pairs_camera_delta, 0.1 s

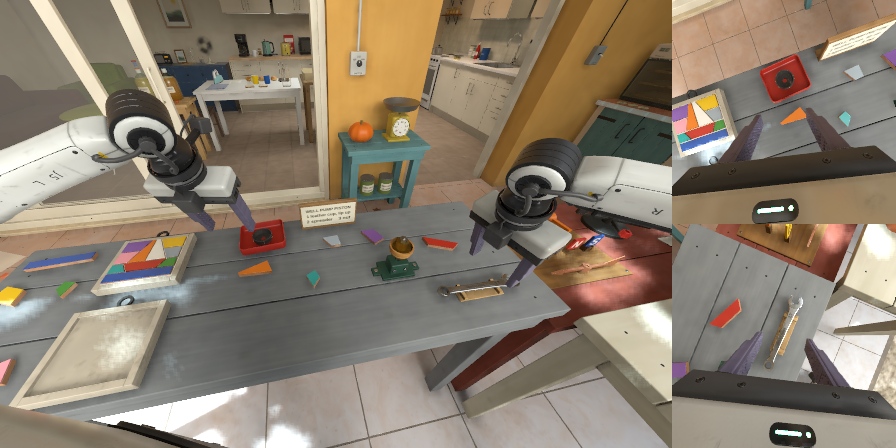R 337 86 479, 29 60 75, 42 62 -66, 80. L -237 2 501, 0 47 88, 100 1 0, 80. Base. Head 13 42. Camera 504, 0 -75 -67

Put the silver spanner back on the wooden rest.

R: position x=-5 y=-9 z=-28 rotation rx=-0.1 ry=-6.3 rz=-5.7 | L: position x=+0 y=+0 z=+0 | base forward=+0 left=+0 turn_left=+0.0 | head pan=-0.1 tilt=+0.0
